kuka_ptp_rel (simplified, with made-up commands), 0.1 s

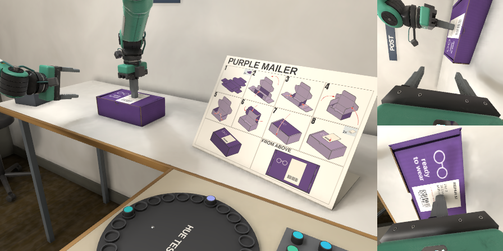R joints 75 8 -113 54 92 -61 -39, 692 -60 88, 0 0 -100, 100 -5 0, 0. L joints 42 30 -100 106 -41 -83 15, 538 81 147, 98 -3 -21, -21 2 -98, 80. Torso joints 884. Base. Camera -111 -768 398, 80 46 -38, 50 -86 1

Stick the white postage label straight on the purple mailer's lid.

R: PTP_REL {A1 0.06, A2 0.06, A3 0.03, A4 0.08, A5 0.04, A6 -0.05, A7 -0.02}
R: GRIP(0.1)
L: PTP_REL {A1 0.16, A2 0.26, A3 -0.11, A4 0.21, A5 0.09, A6 0.03, A7 0.06}
